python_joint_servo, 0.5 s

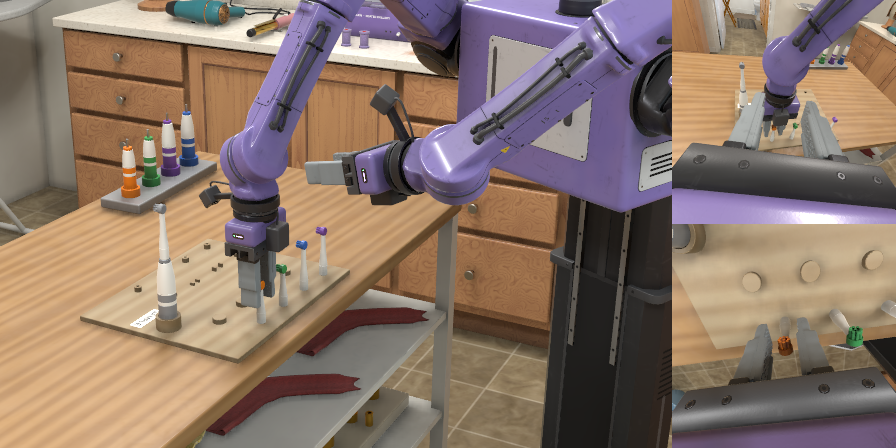R joints 133 -13 2 100 23 -38 -106, 501 -178 56, 0 0 -100, -91 -43 0, 30. L joints 139 23 29 114 87 -45 48, 480 -37 282, 15 -96 -25, -99 -15 -1, 42. Torso joints 785. Base. Camera 1300 1019 742, -57 -73 -37, -79 62 0
right.servo_j([2.317, -0.220, 0.032, 1.747, 0.404, -0.662, -1.854])
right.gripper.move(0.030)
left.servo_j([2.421, 0.408, 0.509, 1.998, 1.526, -0.779, 0.832])
left.gripper.move(0.042)
torso.move(0.785)
base.move(0.000, 0.000, 0.000)

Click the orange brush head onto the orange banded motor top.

right.servo_j([2.224, -0.219, 0.026, 1.712, 0.381, -0.589, -1.870])
left.servo_j([2.420, 0.408, 0.509, 1.997, 1.525, -0.780, 0.832])
